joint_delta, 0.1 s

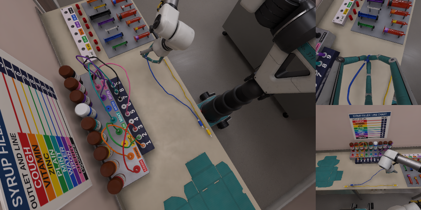R joints 100 77 -106 127 -122 95 63, 422 -421 103, 25 -45 -86, -93 12 -33, 9, tips 0 -12 199, 7 3 198, -11 8 199. Torso joints 392. Base. Camera 624 -16 784, -18 -20 -96, -88 48 7

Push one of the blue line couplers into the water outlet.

R462455557455520364787491t499512496i495496498m513486493 B500500500
